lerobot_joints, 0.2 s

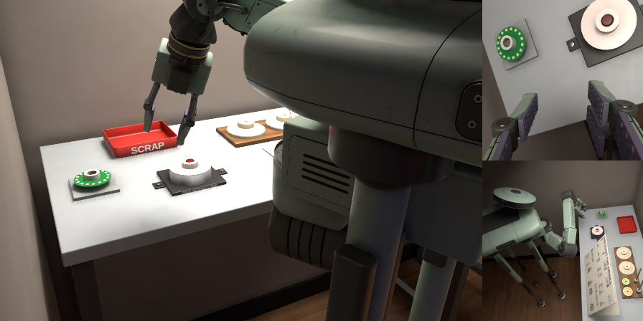R joints 80 109 -42 131 -63 97 110, 553 -13 169, 39 4 -92, -66 -68 -31, 48. Torso joints 557. Base. Camera -19 444 446, 59 -68 -43, -75 -66 1
{"j1.pos": 79.6, "j2.pos": 109.1, "j3.pos": -42.5, "j4.pos": 130.9, "j5.pos": -62.8, "j6.pos": 96.7, "j7.pos": 110.0, "grip.pos": 40, "t1.pos": 557.1, "forward.pos": 0.0, "left.pos": 0.0, "turn_left.pos": 0.0}

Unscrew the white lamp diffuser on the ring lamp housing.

{"j1.pos": 81.3, "j2.pos": 110.7, "j3.pos": -48.8, "j4.pos": 123.6, "j5.pos": -61.8, "j6.pos": 97.1, "j7.pos": 119.5, "grip.pos": 40, "t1.pos": 557.3, "forward.pos": -0.2, "left.pos": -0.1, "turn_left.pos": 0.0}
